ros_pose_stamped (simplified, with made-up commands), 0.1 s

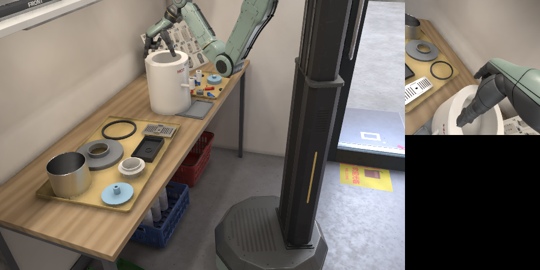R 520 -290 1112, 0 0 -100, 100 0 0, 81, tips 20 -13 147, 20 120 150, 8 53 96, -13 49 84. Base. Camera 319 1261 1683, 1 -84 -55, -100 1 -4
pose: {position: {x: 0.5199, y: -0.2904, z: 1.1121}, orientation: {x: 0.707, y: 0.707, z: 0.000, w: 0.000}}
gripper: {position: 0.0805}
thumb: {thumb_x: 0.0195, thumb_y: -0.0130, thumb_z: 0.1475}
index: {index_x: 0.0197, index_y: 0.1200, index_z: 0.1499}
middle: {middle_x: 0.0077, middle_y: 0.0532, middle_z: 0.0961}
ring: {ring_x: -0.0132, ring_y: 0.0488, ring_z: 0.0835}
base: {forward: 0.0000, left: 0.0000, turn_left: 0.000}

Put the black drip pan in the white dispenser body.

pose: {position: {x: 0.5201, y: -0.2905, z: 1.1119}, orientation: {x: 0.707, y: 0.707, z: 0.000, w: 0.000}}
thumb: {thumb_x: 0.0193, thumb_y: -0.0128, thumb_z: 0.1476}
index: {index_x: 0.0194, index_y: 0.1230, index_z: 0.1489}
middle: {middle_x: 0.0077, middle_y: 0.0518, middle_z: 0.0895}
ring: {ring_x: -0.0131, ring_y: 0.0488, ring_z: 0.0803}
